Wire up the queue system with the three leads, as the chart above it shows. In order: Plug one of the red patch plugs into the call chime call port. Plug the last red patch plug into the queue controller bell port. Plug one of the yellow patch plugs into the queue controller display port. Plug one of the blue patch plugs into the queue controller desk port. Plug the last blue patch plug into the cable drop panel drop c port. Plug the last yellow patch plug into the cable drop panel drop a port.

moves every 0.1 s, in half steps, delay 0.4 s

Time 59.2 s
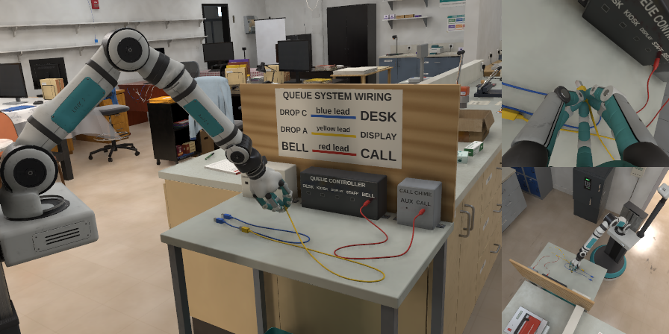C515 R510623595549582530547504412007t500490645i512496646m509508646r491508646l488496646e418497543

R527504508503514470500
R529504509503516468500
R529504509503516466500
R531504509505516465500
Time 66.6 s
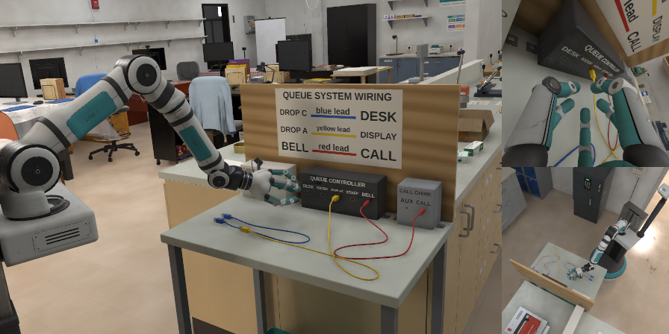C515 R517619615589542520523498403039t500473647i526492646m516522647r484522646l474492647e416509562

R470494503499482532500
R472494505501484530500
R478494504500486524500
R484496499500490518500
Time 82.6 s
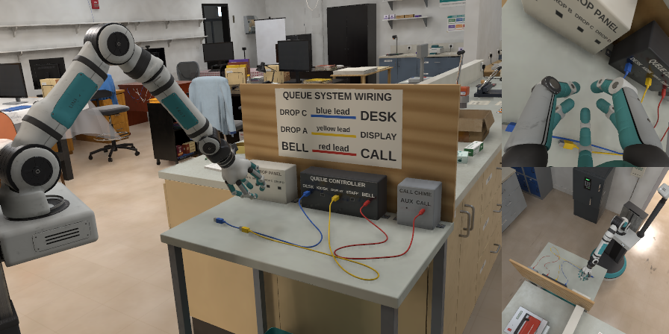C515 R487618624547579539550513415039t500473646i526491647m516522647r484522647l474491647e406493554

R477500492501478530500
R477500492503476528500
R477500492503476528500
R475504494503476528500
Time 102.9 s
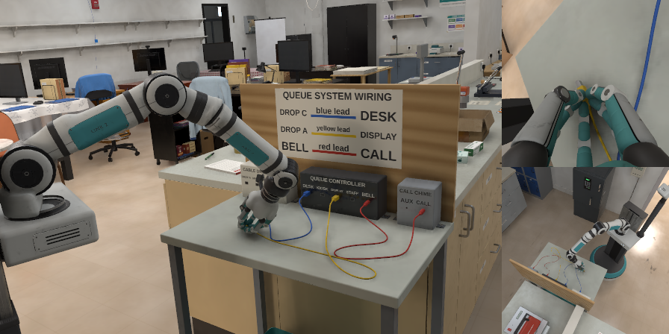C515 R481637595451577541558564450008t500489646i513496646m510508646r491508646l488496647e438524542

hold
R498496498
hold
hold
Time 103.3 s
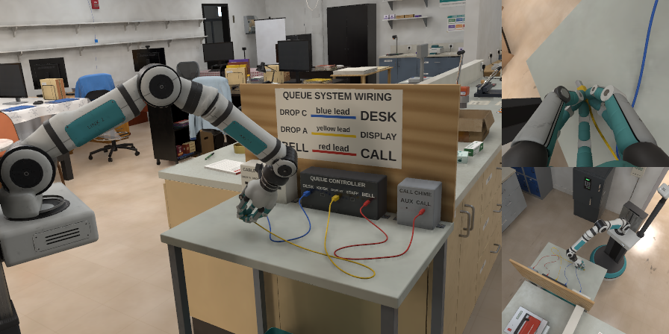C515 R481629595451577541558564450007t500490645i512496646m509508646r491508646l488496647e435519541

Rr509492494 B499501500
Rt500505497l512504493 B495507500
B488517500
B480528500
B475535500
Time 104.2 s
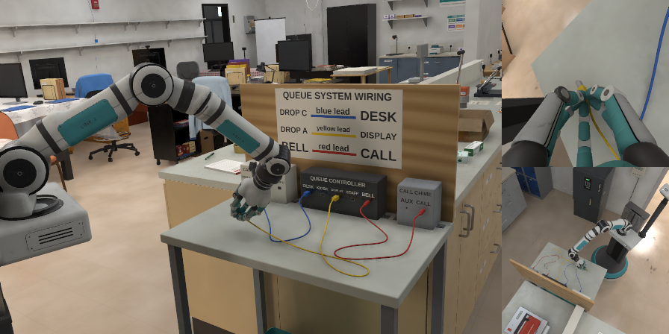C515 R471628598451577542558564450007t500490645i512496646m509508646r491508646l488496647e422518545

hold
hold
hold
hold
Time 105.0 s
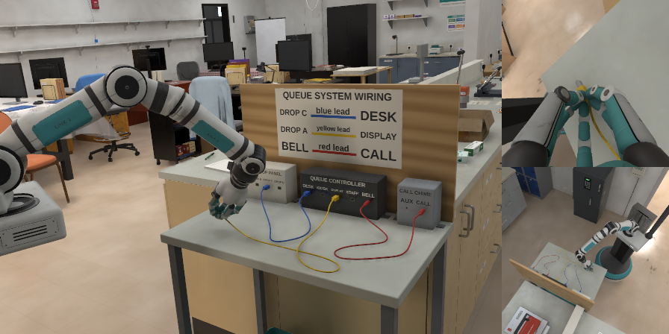C515 R459628603451577541558564450007t500490645i512496646m509508646r491508646l488496647e413518549

R499470530501500488500
R498472542500506482500
R500482548500512476500
R500488544499518472500
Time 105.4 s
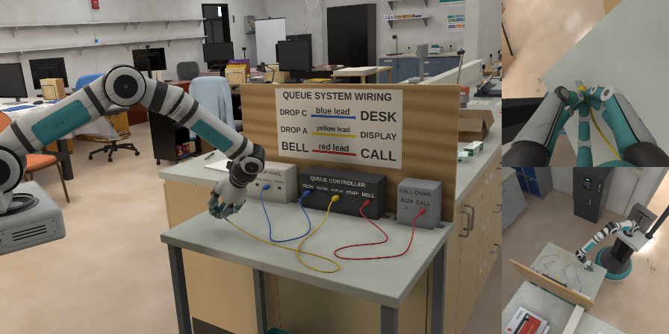C515 R459628603451577541558564450007t500490645i512496646m509508646r491508646l488496647e413518549

R500492540499522472500
R499494536499522470500
R499496532499522470500
R499498530497522470500
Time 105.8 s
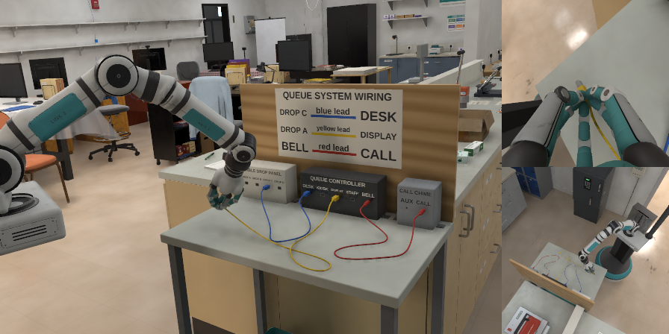C515 R459623612463582543564556448007t500490645i512496646m509508646r491508646l488496647e407511552

R499498528497522470500
R499498528499522468500
R499500528499522468500
R498500526497520468500
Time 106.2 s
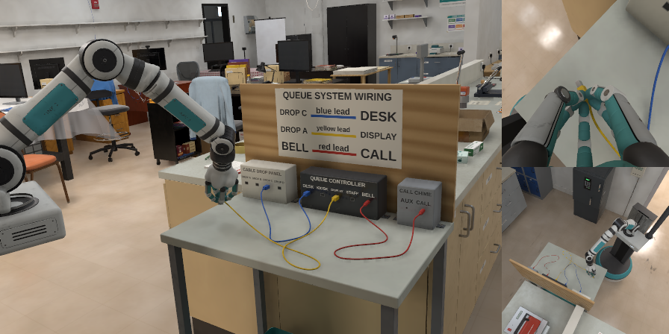C515 R460622621489588547565541437007t500490645i512496646m509508646r491508646l488496647e398501554

R498500526497520468500
R499500528499520468500
R500502526499518468500
R500504526499518468500
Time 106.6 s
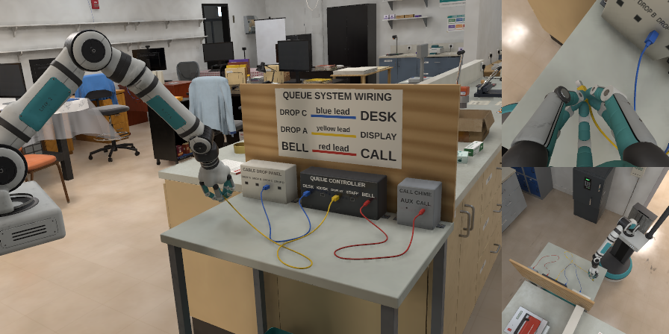C515 R461623628521587544561523424007t500490645i512496646m509508646r491508646l488496647e388495559

R500502526499518466500
R498502526499516466500
R500504526501516466500
R500504526501516466500
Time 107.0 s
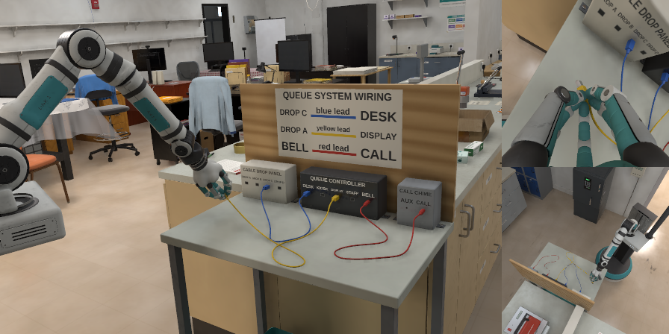C515 R462623634547580538553508416007t500490645i512496646m509508646r491508646l488496647e384496566

R500504526501516466500
R503504528503516466500
R503506528503516466500
R505506528505514465500
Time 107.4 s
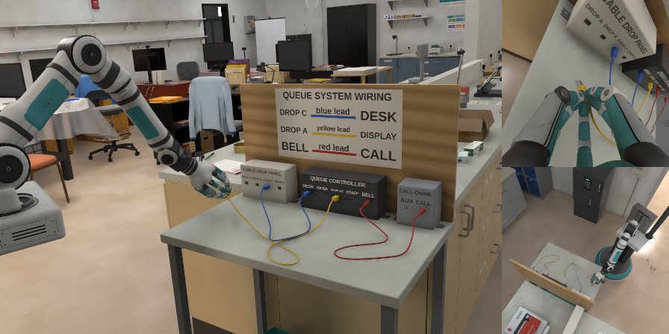C515 R463624640570565530543496410007t500490645i512496646m509508646r491508646l488496647e381502576

R505506530507514465500
R505506532507516465500
R507508532509516467500
R507508533511514469500
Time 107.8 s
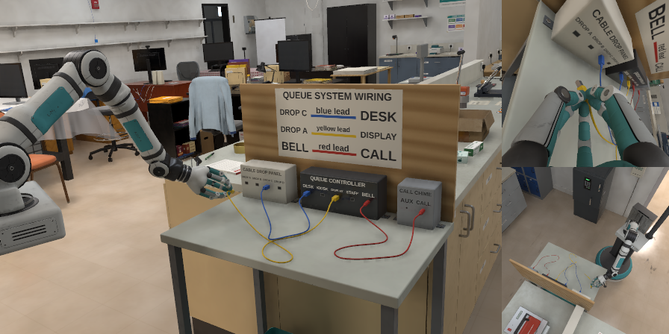C515 R464625647587544521529488405007t500490645i512496646m509508646r491508646l488496647e379513587

R509508537513510471500
R512510539516508476500
R516512539515506485500
R515508535511502489500
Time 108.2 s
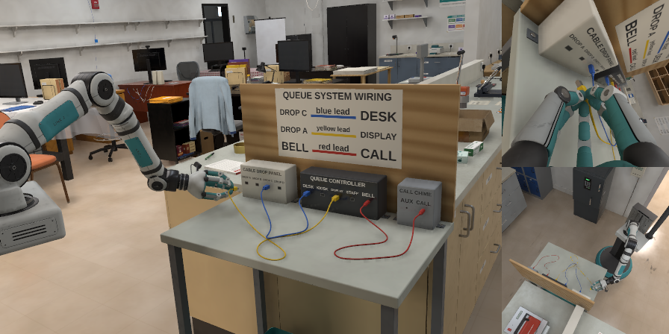C515 R466626654597520512515489402007t500490645i512496646m509508646r491508646l488496647e378531597

R512506525509500493500
R507502511
hold
hold
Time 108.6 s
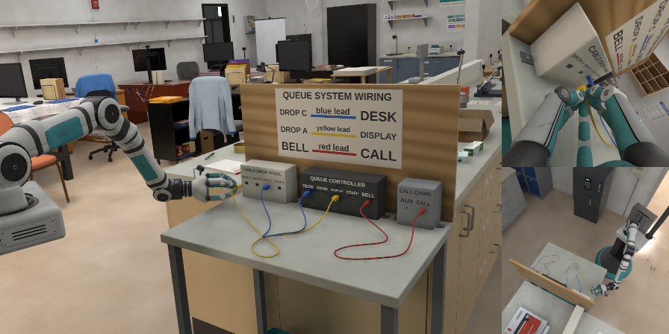C515 R469628663600504508508497400007t500490645i512496646m509508646r491508646l488496647e378547601

hold
hold
hold
hold
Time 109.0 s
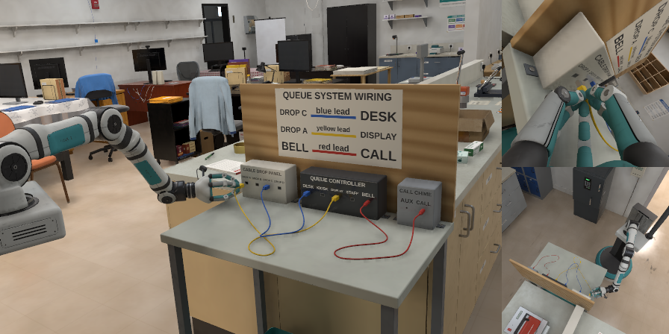C515 R471629666600502508508500400007t500490645i512496646m509508646r491508646l488496647e378550601

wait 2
R502496502
R507496507
R507498507
R507498505
R505496506
R505498506
R503498508
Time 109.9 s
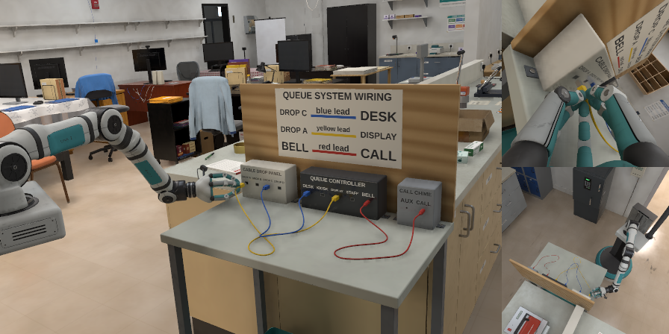C515 R471629667600502508508500400007t500490645i512496646m509508646r491508646l488496647e378551601

R503496510
R503496512
R505496516
R505496516t500503499i493502496m493494496r507494495l509503495
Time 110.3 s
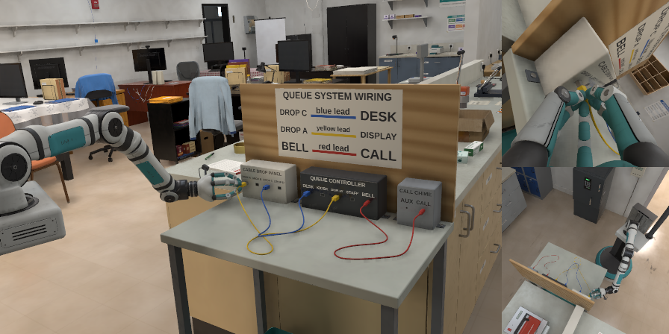C515 R473629669600502508508500400007t500490645i512496646m509508646r491508646l488496647e378553601

R506496518t500502499i494501497m493494496r506494496l508502496
R508494519i494500497r507493495
R508494519t500496502i500498502m497498499r503499499l500498501
R505494514m496496499r503497499
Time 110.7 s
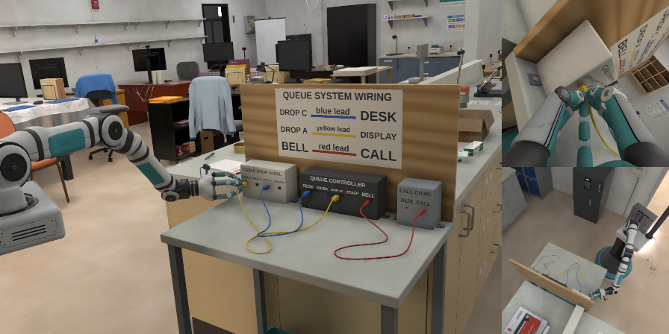C515 R473629670600502507507500400007t500491645i512497646m509509646r491509647l489497646e378556601

R507496509m496494498r503495498
R506496497m495491497r504492497
R507494485i499500499m494489495r504490495
R505496484m494489495r505490495
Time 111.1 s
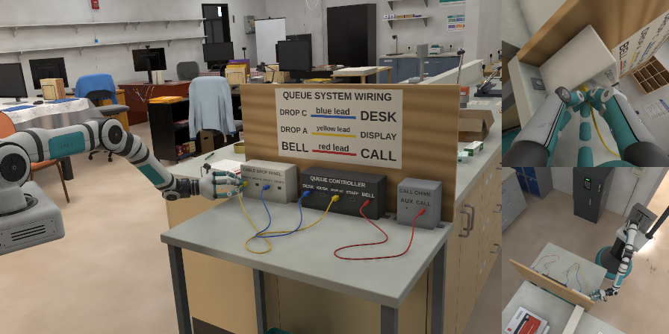C515 R473629673600502506506500400014t500490645i512497646m510515649r491515649l489498647e378559602

R501496486m494491495
Rm493493495r506495496
Rr506496497l501501499
Ri498502499m492496496r507497497
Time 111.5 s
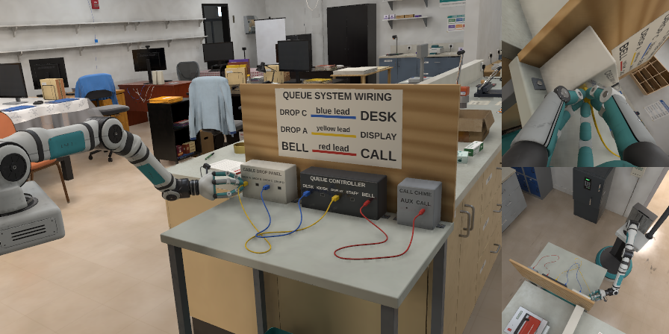C515 R474629672600502507507500400013t500488646i512496647m510512649r490512648l488496647e378557602

hold
R500498496500502500500i497502499m492497496r508498497
Rm492498496r508499497
Rt500497500i501501499m494502496r506503497l498501499
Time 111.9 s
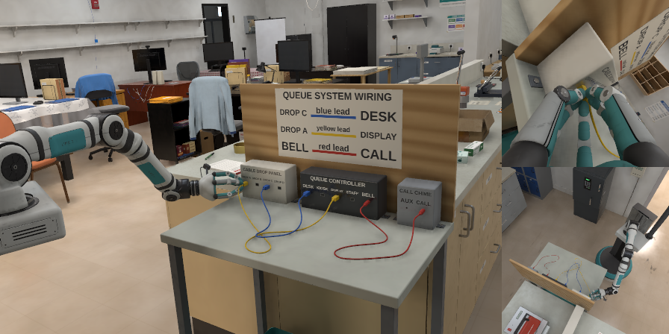C515 R474629671600502508508500400008t500488647i513495647m509507647r491507647l487494648e378555601

Rt500494500i505499499m496506497r504507498l495499499
Rt500490500i509498498m499511497r501511497l490498498
Rt500489500i513496499m502515498r498516498l489497499
Rt500491500i511496500m505516499r496517499l490497500
Rt500494500i507497501m506514501r494516501l494498501
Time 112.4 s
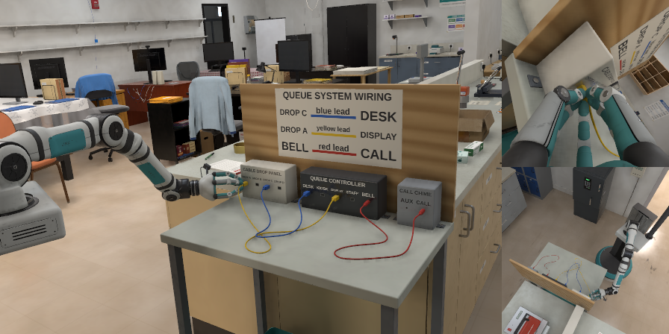C515 R474629671600502507507500400008t500486647i513496647m508507645r491508646l487495647e378556601

Rm506504503r495513502l495498501
R498500496m504499504r496510503l495499502
Rt500498501m502496503r497505503l494500502
R496500496r499496502
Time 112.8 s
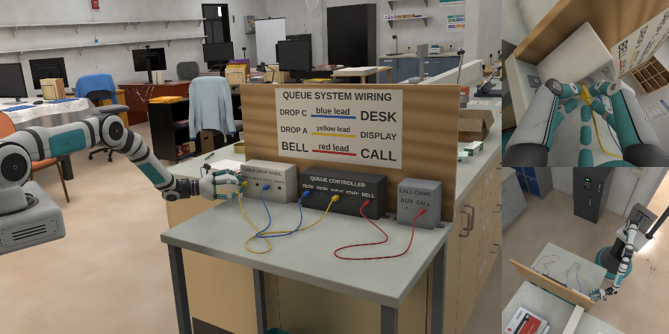C515 R474628671600502507507500400032t500475646i525492646m511522643r489519642l478493645e378555601

R489500495m500498500r500492501l495500500
R481500494t500498500l495500500
R473498492t500499500
R463494489t500500499
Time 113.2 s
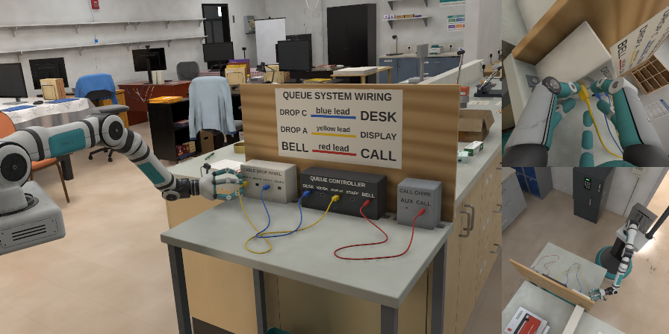C515 R474628670600502507507500400044t500474646i526491646m516523647r484531646l476491647e378555601

R455490486t500501500l495501501
R453482486l500501500
R452472482l503500500
R453462474
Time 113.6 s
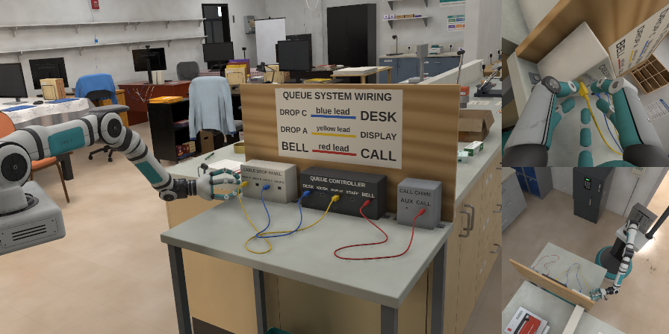C515 R471628670600502507507500400040t500472647i526491646m516522647r484523646l475491646e377553602

R453450464
R452438454
R449428448
R451424444
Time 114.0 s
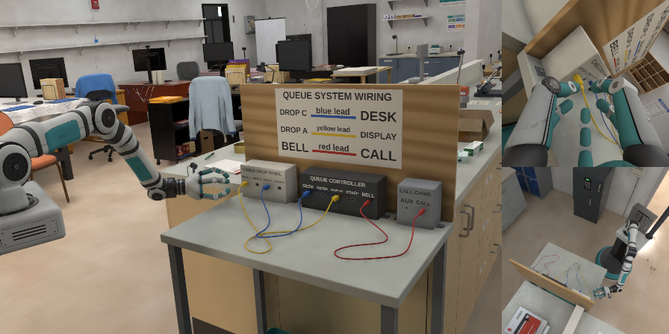C515 R459624666600502508508500400039t500473647i526491646m516522646r484523646l472492647e371541603

R455426446
R461434451
R470446459
R477458466
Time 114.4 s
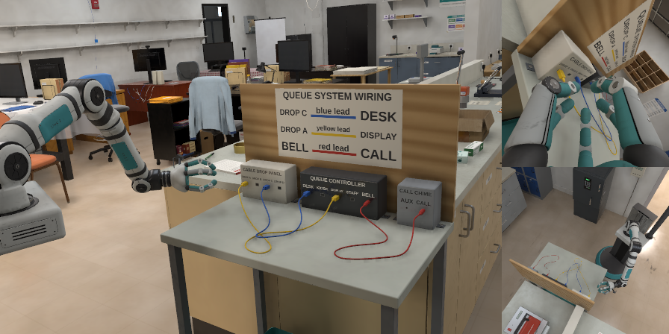C515 R449613658600502508508500400039t500473647i526491646m516522646r484522646l474491647e367526600

R486472477
R493486491
R498496496
hold
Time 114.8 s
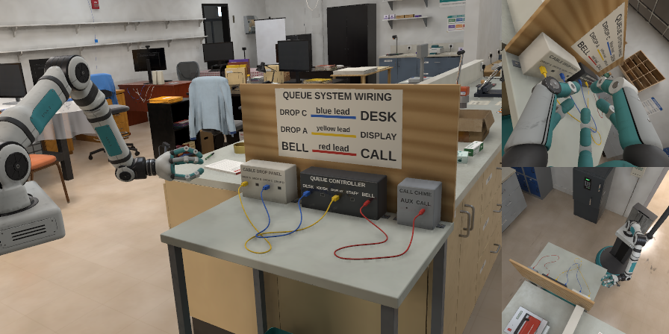C515 R440598647600502508508500400039t500473647i526491646m516522646r484522646l474491647e361508592

hold
hold
hold
hold
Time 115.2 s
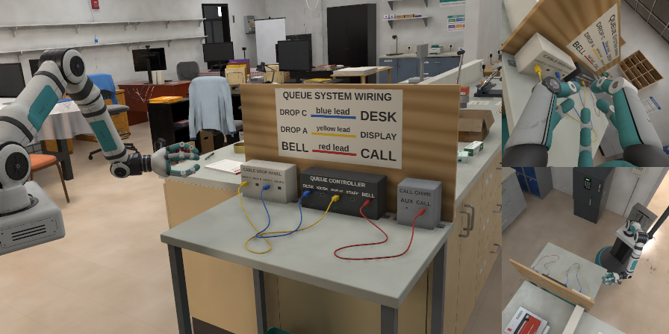C515 R439595645600502507507500400039t500473647i526491646m516522646r484522646l474491647e360506591

hold
hold
hold
hold
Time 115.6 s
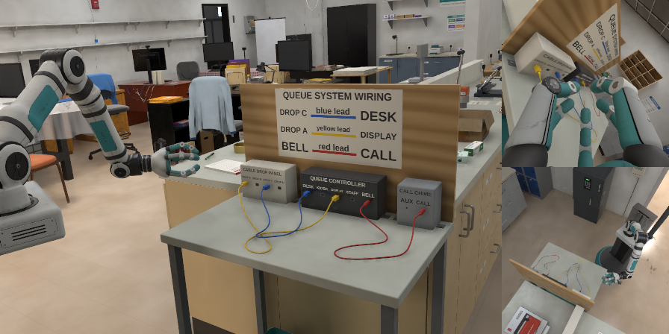C515 R439596645600502507507500400039t500473647i526491646m516522646r484522646l474491647e360507591

hold
hold
hold
hold
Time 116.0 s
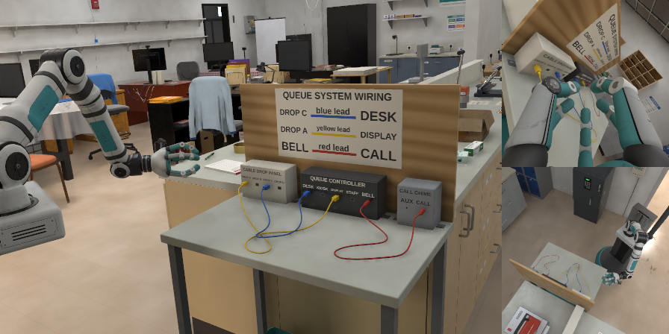C515 R439596645600502507507500400039t500473647i526491646m516522646r484522646l474491647e360507591

done
